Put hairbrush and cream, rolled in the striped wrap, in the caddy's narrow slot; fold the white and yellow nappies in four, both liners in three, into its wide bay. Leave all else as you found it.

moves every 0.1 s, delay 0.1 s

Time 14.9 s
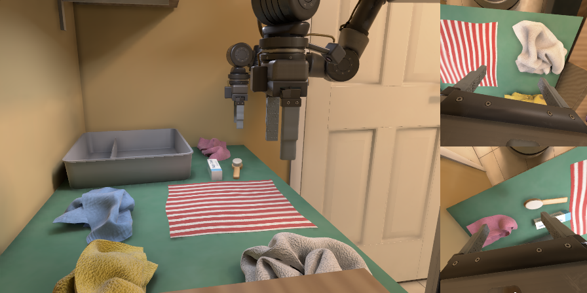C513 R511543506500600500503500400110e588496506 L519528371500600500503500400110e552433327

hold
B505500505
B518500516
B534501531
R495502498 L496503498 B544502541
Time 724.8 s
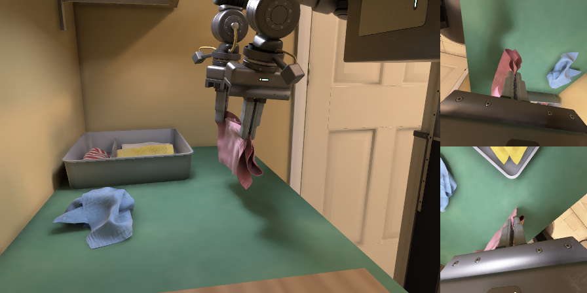C513 R496529447489599508540497592004e500430494 L508529399484597521404490474004e532443328

R488494529504499506500 L487493529503500505500
R487493532504499507500 L485493532503500506500
R486492532505499508500 L485492532503500507500e490498522
R487492532505499508500 L485492532503499507500e490496524
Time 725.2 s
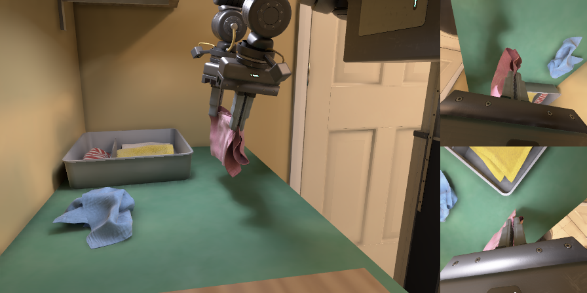C513 R491527457482598512539496592004e500428499 L503527409478595524405485473004e529443334

R487493532505499507500 L485492532504499507500
R487493532505499507500 L485492532504500506500
R486493532505499507500e504485511 L485492532504500506500
R486493531505499507500e506480505 L484493531503500507500
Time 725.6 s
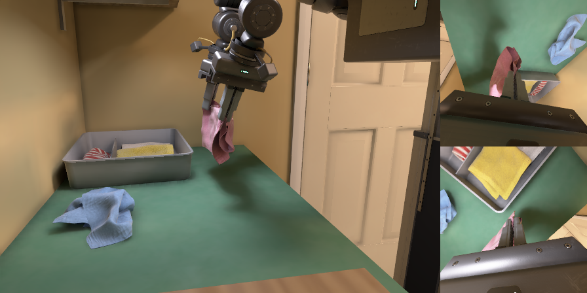C513 R486524471471594519538493592004e501424506 L497524423469591529407477472004e524443345

R484493530505500508500 L483494530503499507500
R482495528505500508500 L481496527503499507500
R479498526505500508500 L479497526502499507500
R476500525504500508500 L476499524502499507500
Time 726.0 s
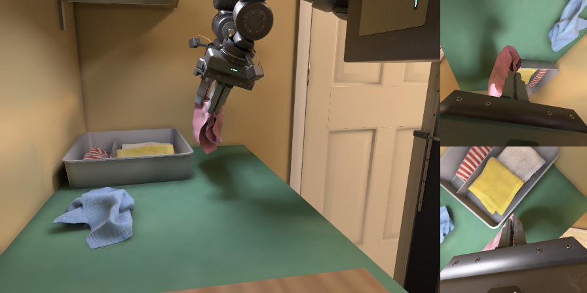C513 R478522482461589525538491592004e502420509 L489522434461587531410470470004e522444354

R475500523504500508500 L476499523502499507500
R475500523505500508500 L475500522502499507500e496504520
R475499522505499508500 L476499523501500507500
R475500523505499508500 L475499522501500507500
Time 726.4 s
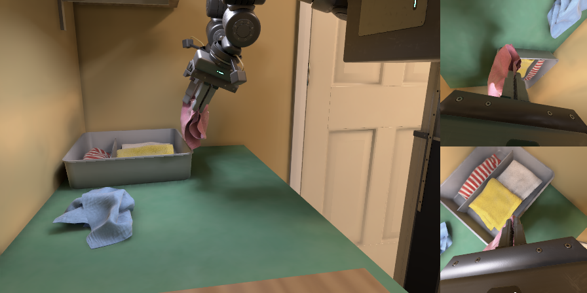C513 R469522491452583529539490591004e502422513 L480522443453582533413462468004e520446362

R474500523504500508500 L476500522502499507500
R475500523504500508500 L476500523502499507500
R475499522504500508500 L476500522502499507500
R475500520505500508500 L476500520501499507500
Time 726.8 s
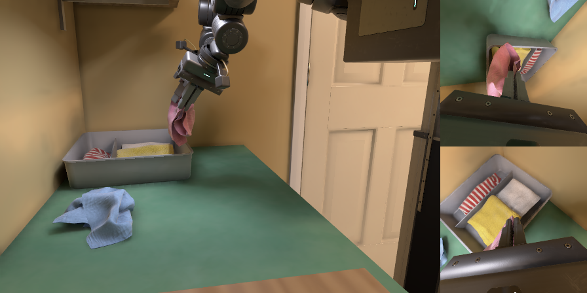C513 R460522498445577533540489591004e502424516 L471522451446577534416456467004e520449368

R475501518504500508500 L476502517501499507500
R476503512503499506500e498516510 L476504512502499506500e500506515
R476505508501499505500e499520516 L476507507502500504500
R476508503500499504500e499523515 L477508503
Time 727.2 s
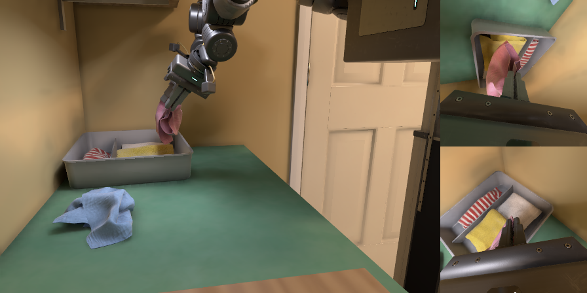C513 R450523504438570536540489591004e502428519 L462523457440572534420451465004e520452375

R476508501499499504500e499522512 L477509500501500502500
R477508500500499504500e499523509 L477510499502500502500
R477508500500499504500e500523509 L477510499502500502500
R477509500500499504500e501523508 L477509500501500502500
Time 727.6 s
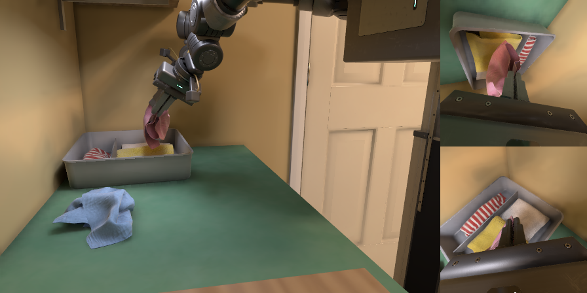C513 R441526505435567535540491591004e501437524 L453527458439570536421449464004e520455379

R476508501499499504500e499518505 L478509500501500502500
R477508501499499503500e499513501 L478509500501500502500
R477508500499499503500e500513500 L478509499502500502500
R477508499500499504500e499517500 L477510499502500502500
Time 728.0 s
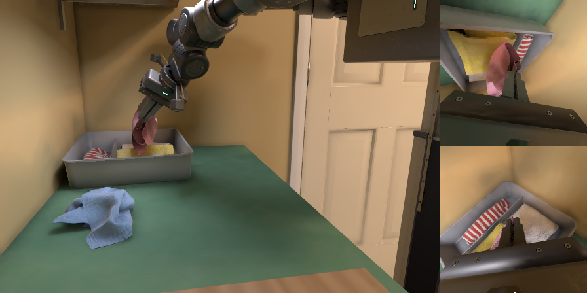C513 R432529506432565534540494592005e501444525 L444530458437568537423448464004e521459383

R477508499500499504500e500517499 L478510499501500502500
R481507500500499503500e499512498 L481508500501500502500
R486505500500499502500e498506496 L486505500
R493502499500499502500 L493504500
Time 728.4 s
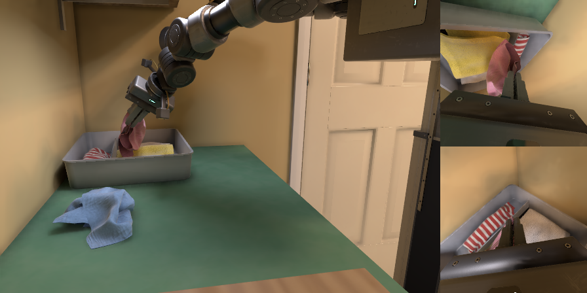C513 R423533506429562533539495592005e501451524 L435534458436566538424447463004e523465391

hold
R500499499 L500499499
hold
hold
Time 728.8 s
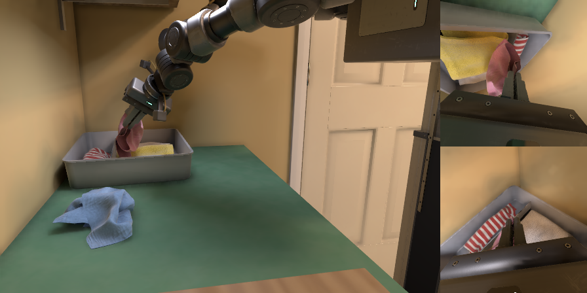C513 R423533505428561533538496592004e501451524 L435534458435566538424447463004e523466391

hold
hold
hold
hold
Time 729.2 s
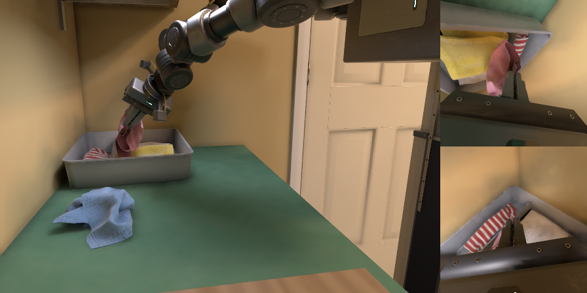C513 R422533505428561533538496592004e501451524 L435534458435566538424447463004e523466391

hold
R501502501499500498500 L501502499
R502505501499500497500 L502505499
R503508502499500495500 L503509499499500498500
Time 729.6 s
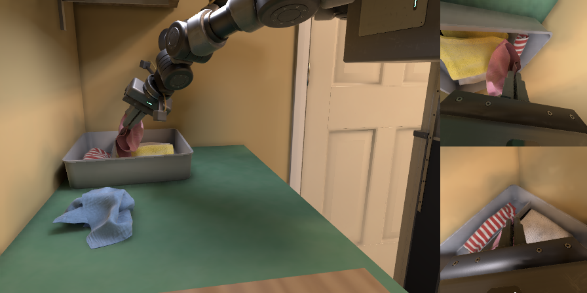C513 R423534505429563532538496592005e501451524 L435535458435566538424447463004e523466391

R504511503499501494500 L504512499
R504512503498501493500 L505513500499500497500
R505513503498501492500 L506513500499500497500
R507512504498501492500 L507512500499500497500
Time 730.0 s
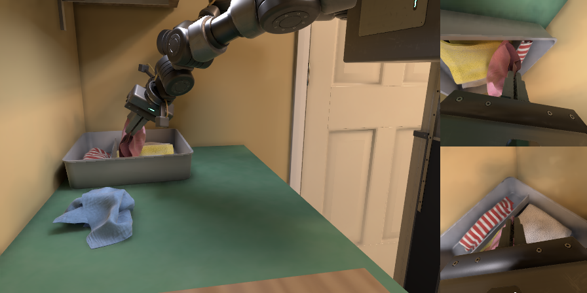C513 R424538506435569531539495592005e501452524 L437540458438569538422449464004e524469393

R510512504498500492500 L509512500499500496500
R512511504498500492500 L511512500499500496500
R512511504497500492500 L512511501499500496500
R512511504497501492500 L513511501499501496500
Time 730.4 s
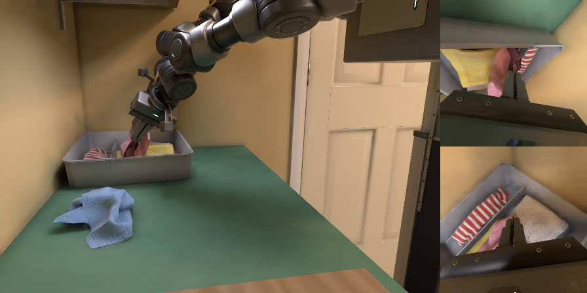C513 R428542507442576529538494592005e501453525 L440544459441572537420452465004e524470394

R513511504498501492500 L512511501499501495500
R513512504498501492500 L513511501499500495500
R513512504498500492500 L513511501499500495500
R513512504497500491500 L513511501498500495500
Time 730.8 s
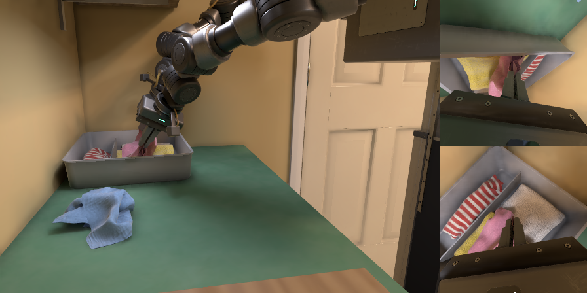C513 R433547508451583527539493592005e501454527 L445548459446575537417457466004e525471394

R513512504497501491500 L513511502498501494500
R513512504497501491500 L513511502498500494500
R512512504498500491500 L512511502498500495500
R511512504498500492500 L512509502498500495500
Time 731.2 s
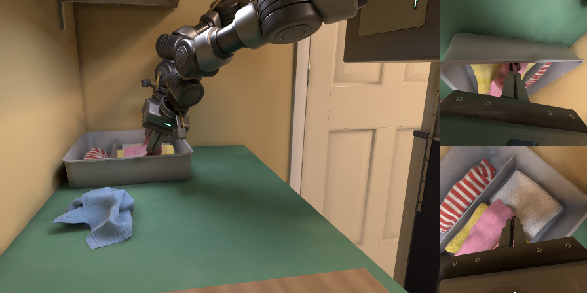C513 R437551509461589523538493592005e502456528 L449553460452580536413462467004e525472396

R511511503498501493500 L511508502499501495500
R510511503499501494500 L509506501499501496500
R509510503499501494500 L509506501500501496500
R508508503500500495500 L508505501500501497500
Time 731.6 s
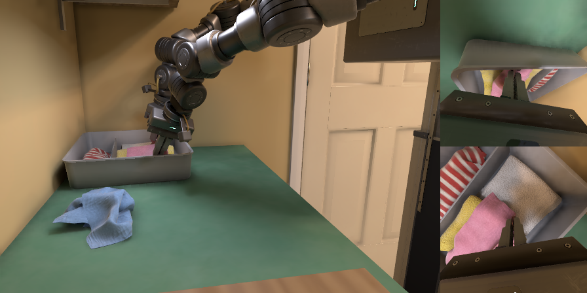C513 R441556510469593521538492592005e502458528 L453556461457583535411467469004e526474399

R506505502500500496500 L506504501500500497500
R503503502
hold
hold
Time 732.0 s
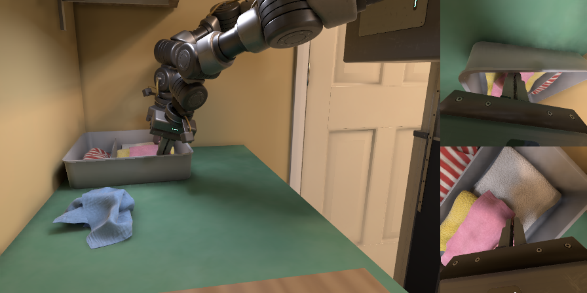C513 R443558511474594521538490592005e502459528 L455557462460584535410470469004e527474400

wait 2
R503503500500500499500 L503504500499500499500
R506505499499500498500 L505507501499500498500
L505506501499500498500
R503502500 L502502500
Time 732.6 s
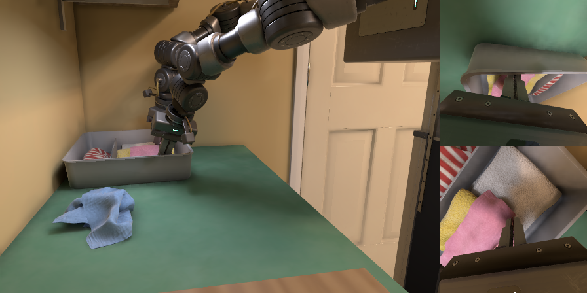C513 R444559511475595520538490592005e502460528 L456559462461585535409471469004e527475401

R501500500
hold
hold
hold
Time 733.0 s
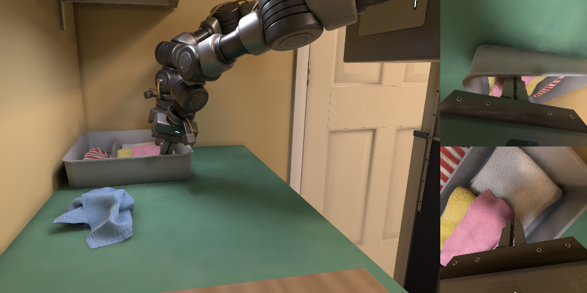C513 R445559511475595520538491592005e502460528 L457559462462586534409472469004e528475402

R500500500501500500509 L501500501500501499509
L502500501
R501499500
R501499500500500500513 L501500500500500500510
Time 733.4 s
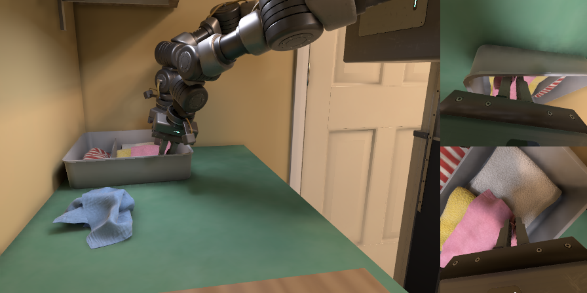C513 R445559511476595521538490592014e502460528 L457559462463586535409472470013e528475402

R502498501 L502498499
R503497502 L504497499
R504495502500499500500 L505495498
R504493501501499500500 L505494498
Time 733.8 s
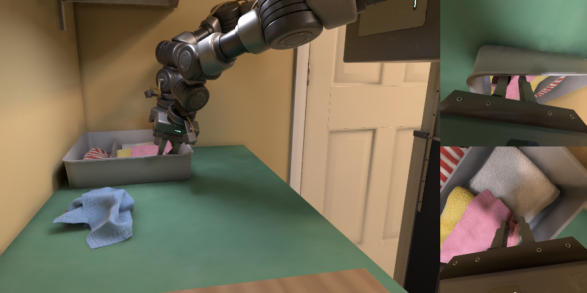C513 R446558511475595520538490592024e502460529 L458559462463586535409472470023e527475400

R504490501502499500500 L505491497
R505488501503499500503 L506488496500500500503e493488485
R505486501503499500500 L506487495
R506486501503498500504 L507486495500500500504
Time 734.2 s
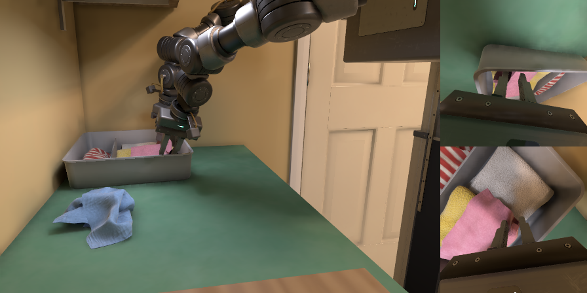C513 R447555512475594523536488592027e503457530 L460555461462586535409472470026e525472395

R507485500503497500500e500487503 L507485494
R508483498503496501500e500485503 L508483492499501500500
R509482496504494501500 L508482490498502500500
R510480494504492501500 L507480487497502500500
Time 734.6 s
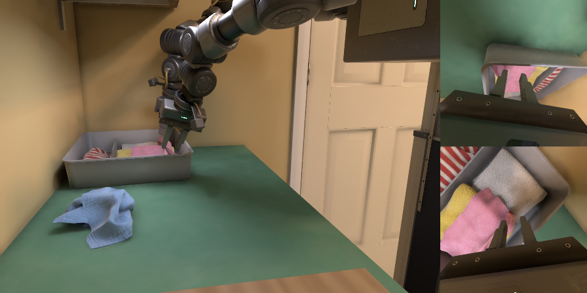C513 R450548511473593526531483594028e503451532 L463548458463586534409472471027e522465387

R511480493504491500500 L508479486497502500500
R510478493503491500500 L507478486497502500503
R510479493503491501500 L508479487497502500500
R510479493503491501503 L507480486497502500500
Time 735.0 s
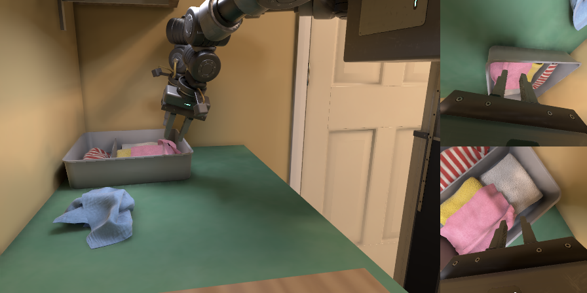C513 R454541509469592526521480596028e503446533 L466541453463587532408470474027e521460381

R509483494503492500500 L506482489497502500500
R506488496503494500500 L504487491
R503493498 L503493496
R502498499 L501498498
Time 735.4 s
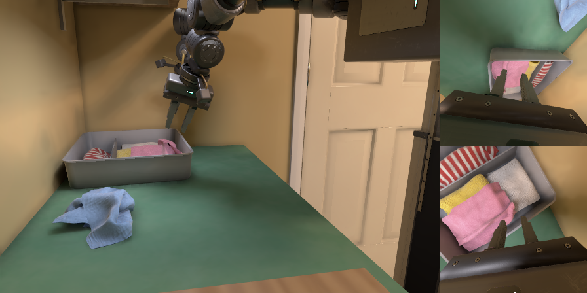C513 R457535507466590527512476596031e504441534 L468535449463588530408469477030e520455377

hold
hold
R500500500
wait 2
R499501497500499499503 L501501494498503501500e499494499
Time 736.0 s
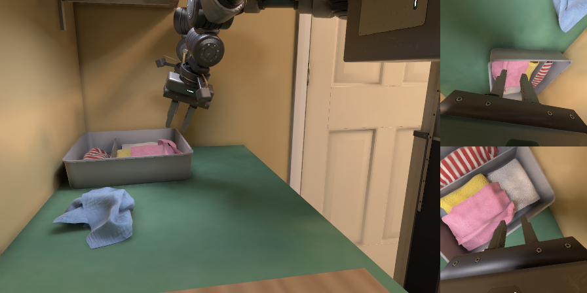C513 R457534507466590527512476596031e504441534 L468534449464588530408470477030e520454376

R498503495500498498510e499500496 L502502487495506502504
R497505492500496497500e497501492 L503502477492510503500
R497506489500494497508e496501490 L505502472490513504505
R497508487500494496500 L505503468489514505500
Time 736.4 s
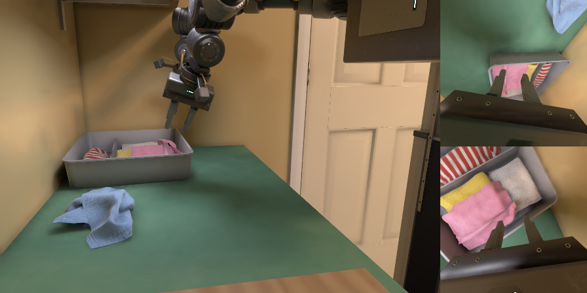C513 R456535505467591526509476597041e503441533 L468535445464589527407466485034e520451374

R496507488500494496507 L505503467488514506500
R495507488500494495500 L505503468488514506500
R496508488500494495508 L505503468488514506504
R496508489500494495500 L505503468488514505500
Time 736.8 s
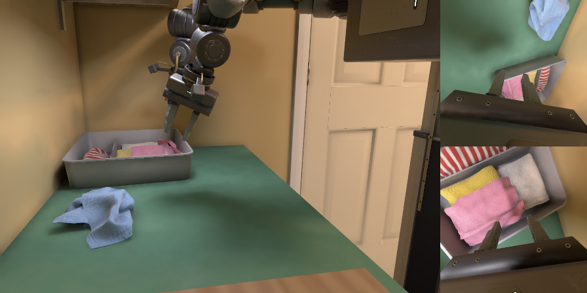C513 R455538500471593524499475597056e502443528 L470536432461590520409459509035e520447367

R496508488500494496508 L504504468488514505500
R496507488500494496500 L502503469488514505500
R496507488500494496507 L499505470489515504504
R496508489501494495500 L495507472489515503500
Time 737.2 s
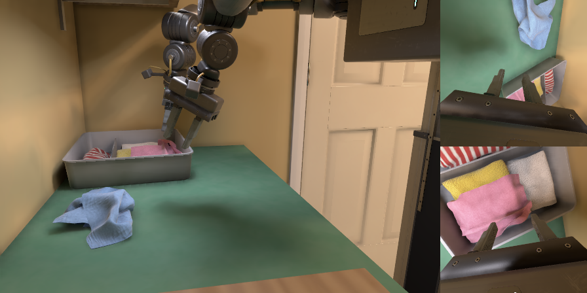C513 R453542496475594521490475596072e500445523 L472538420458590514416456532039e521444361

R497509490501494495505 L490508474489515502500
R497510490500495496500 L488509474488515501500
R496510492499495496505 L487509474488515501503
R496511493499496496500 L487509475488515501500
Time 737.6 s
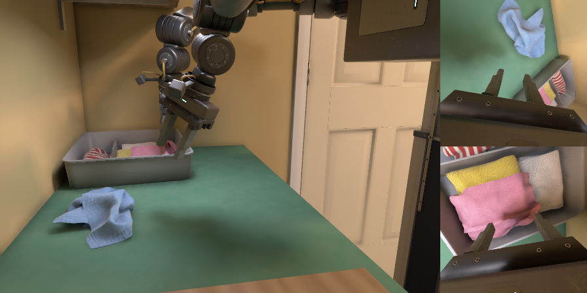C513 R452546491480596520480476595089e499448517 L468541408458590508428461558046e521443357

R497512493500496496504 L487509475488515501500e501507495
R498512492500496495500 L486510475488515501500e501512494
R497512493500496495505 L487511474489515501504e501514491
R496512493499497495500 L486510475489515501500e500509495
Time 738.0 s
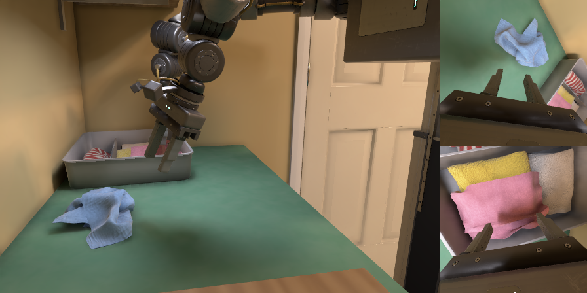C513 R451550489484597519474477594093e499451513 L464544400458591503440470574046e521445356

R497512494499497496500 L487508476489515501500e500507495
R498510495499497497500 L489507480490513501500e501507497
R499508497500498498500 L492506484493509501500
R499503497500499499500 L496503491496505501500
